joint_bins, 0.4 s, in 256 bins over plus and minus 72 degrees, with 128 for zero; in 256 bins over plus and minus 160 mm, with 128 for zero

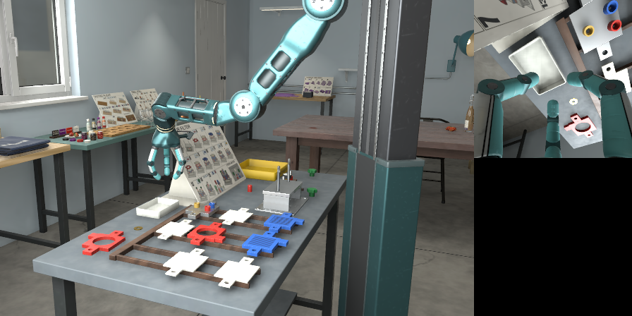R joints 30 30 64 -36 -77 -114, 477 -307 936, 0 0 -100, 7 100 0, 46, tips 0 -31 152, 27 16 152, -27 16 152. Torso joints 822. Base. Camera 549 1142 1316, -20 -95 -22, -98 20 1

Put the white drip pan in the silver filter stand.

128 128 128 128 128 128 79 128 128 128 128 128 128 128 128 128 120 128 128 128
